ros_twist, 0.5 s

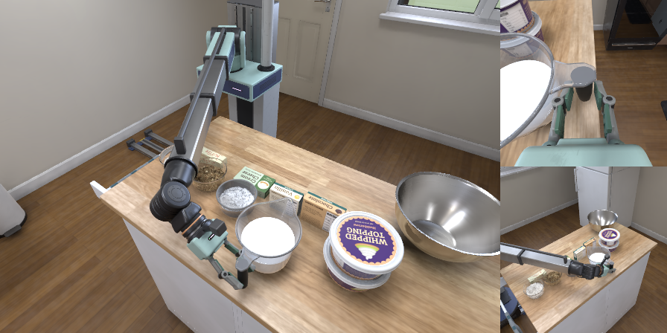R 883 718 66, -3 83 -55, 100 3 0, 36. Camera 1113 910 655, -60 -44 -67, -58 81 -1

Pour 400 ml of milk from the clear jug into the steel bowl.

twist: {linear: {x: -0.001, y: 0.000, z: 0.000}, angular: {x: 0.00, y: 0.00, z: 0.00}}
gripper: {position: 0.000}
